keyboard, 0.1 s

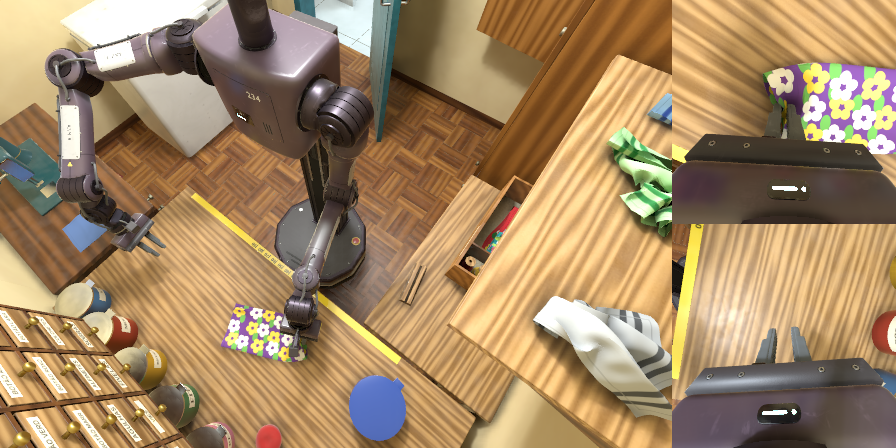R -607 930 345, 34 91 -24, -36 -11 -93, 21. L -145 1023 77, -10 95 -29, -97 -4 22, 8. Base. Camera 1879, -3 91 41, 100 4 0

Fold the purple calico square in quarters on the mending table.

L> s1 x3
